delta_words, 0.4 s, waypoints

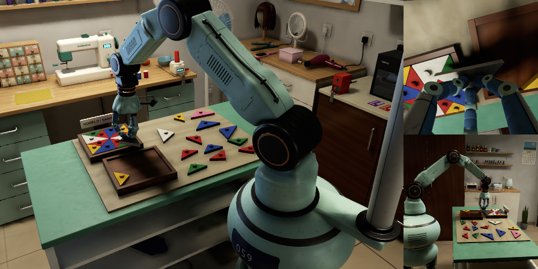R -264 576 1073, -7 100 -5, -27 -6 -96, 9, tips 0 -12 146, 11 7 147, -11 6 146. Base. Camera 672, -1 48 88, 100 1 0

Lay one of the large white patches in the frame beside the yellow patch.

R left 15 down 5 near 88 ccw 36 close 9t500505497i494496497m506497497 B500500500
